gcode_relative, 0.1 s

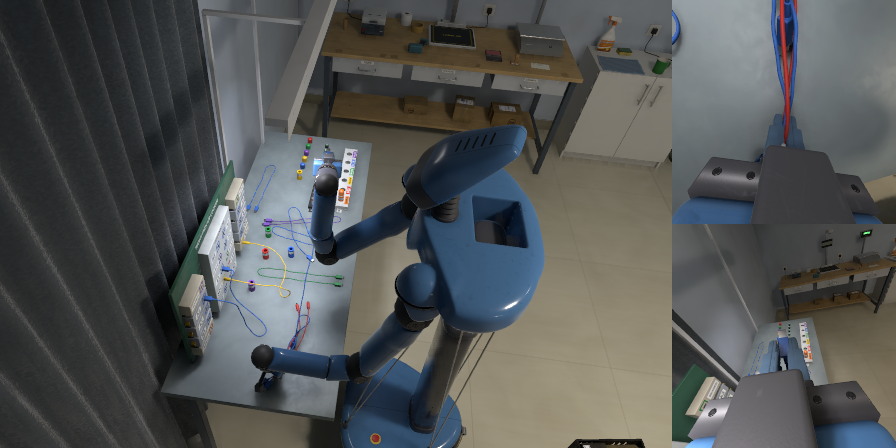R 409 -349 607, 11 -96 -25, -99 -11 -4, 15. L 489 178 17, -15 -31 -94, -90 43 0, 6. Base. Camera 240 1045 1686, 6 -70 -71, -99 -14 5

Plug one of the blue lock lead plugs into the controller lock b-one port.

T1 G91 G1 X0.2 Y-17.7 Z-3.5 A-1.0 B0.3 C-2.7 S0.0
T2 G91 G1 X0.0 Y0.0 Z0.0 A0.0 B0.0 C0.0 S0.2
